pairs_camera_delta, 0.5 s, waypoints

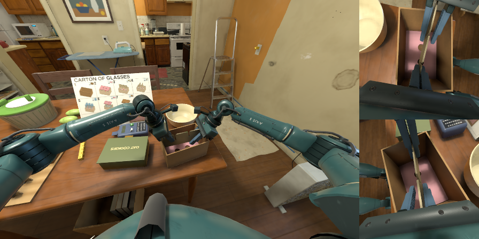R 56 94 557, -61 67 43, -19 -64 74, 20. L -37 86 537, 40 64 65, 19 64 -74, 2. Base. Head -9 40. Camera 1267, 0 -77 -64

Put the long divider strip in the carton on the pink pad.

R: position x=-1 y=+0 z=+0 rotation rx=-0.1 ry=-0.1 rz=+0.1 | L: position x=-1 y=+9 z=+11 rotation rx=-0.7 ry=-1.0 rz=+0.4 grip=-2 | base forward=+0 left=+0 turn_left=+0.0
